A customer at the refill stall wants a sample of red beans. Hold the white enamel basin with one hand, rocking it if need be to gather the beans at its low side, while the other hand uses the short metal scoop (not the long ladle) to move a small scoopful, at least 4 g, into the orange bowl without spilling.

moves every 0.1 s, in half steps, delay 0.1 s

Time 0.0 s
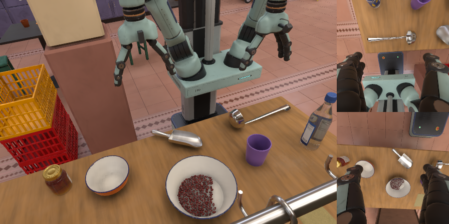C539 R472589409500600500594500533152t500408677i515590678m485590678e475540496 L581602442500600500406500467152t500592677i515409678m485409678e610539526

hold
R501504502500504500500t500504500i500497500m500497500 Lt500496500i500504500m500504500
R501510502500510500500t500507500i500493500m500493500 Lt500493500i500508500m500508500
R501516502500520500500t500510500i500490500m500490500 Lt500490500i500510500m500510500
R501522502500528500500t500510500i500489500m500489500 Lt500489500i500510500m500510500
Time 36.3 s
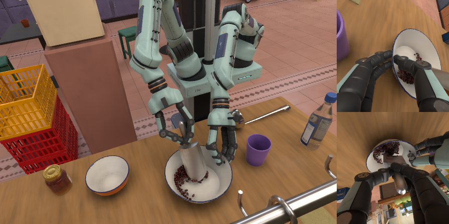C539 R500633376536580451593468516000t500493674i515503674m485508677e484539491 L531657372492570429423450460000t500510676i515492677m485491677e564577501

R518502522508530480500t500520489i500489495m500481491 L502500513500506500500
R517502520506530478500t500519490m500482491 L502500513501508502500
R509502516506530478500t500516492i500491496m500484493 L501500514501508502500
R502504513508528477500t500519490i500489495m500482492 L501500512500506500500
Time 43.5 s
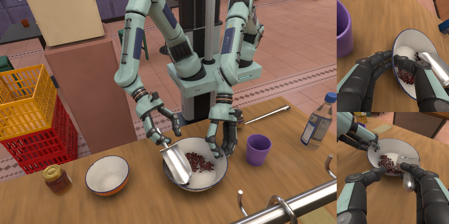C539 R489645392556554437429492430035t500471677i515528679m485530679e472543492 L531657379484570430419450468000t500511676i515492677m485491677e570570502

R512496489511498495500m500497498
R515494487513498493500
R515496487513498493500i500502500
R512496489511498495500
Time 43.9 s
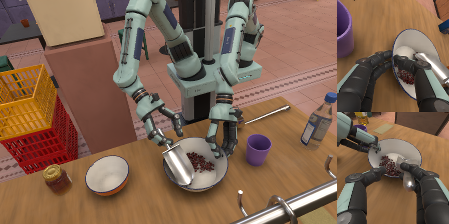C539 R491644389559557442430500429034t500471677i515528678m485527677e474544489 L532657378484570430419450468000t500511676i515492677m485491677e570570502

R509498491505500496500i500501500m500499500
R505500496498506501500
R504502499496508505500
R504502499496510505500
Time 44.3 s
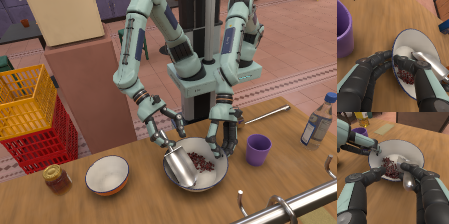C539 R493644388558558443428503430034t500471677i515528678m485527677e474543489 L532657378484570430419450468000t500511676i515492677m485491677e570570502

R503502498496510505500
R503502498495510506500m500501501
R503502498495510506500
R502502499495510506500
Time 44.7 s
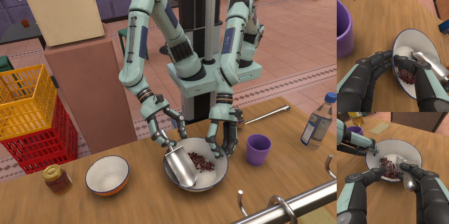C539 R494645387552558437424498435032t500471677i515526677m485525677e475542492 L532657378484570430419450468000t500511676i515492677m485491677e570570502

R502500499495510506500i500504501m500503502
R502502499495512506500m500505502
R503502498495512506500i500506502
R503502498496512505500i500507502m500507503
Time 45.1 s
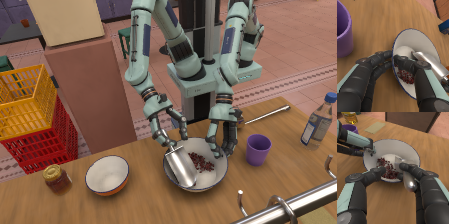C539 R494645387546557432420493440030t500471677i515524677m485523677e475540494 L531657378484570430419450468000t500511676i515492677m485491677e570570502

R500500497495512506500i500508502m500508503
R499500496495512506500i500509503m500509503
R499500496495512506500i500510503m500510503
R499502496495512506500i500511503m500511504
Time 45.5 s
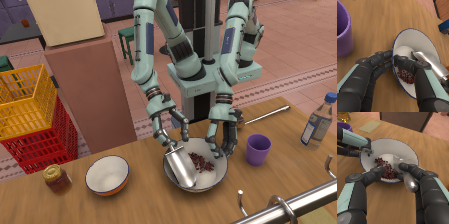C539 R495646387539557427416488447030t500471677i515523677m485523676e476539495 L531657378484570430419450468000t500511676i515492677m485491677e570570502

R499500496493512507500i500512503m500512504
R499500496493514507500i500513504m500513504
Ri500514504m500514504
R495500496i500515504m500515505
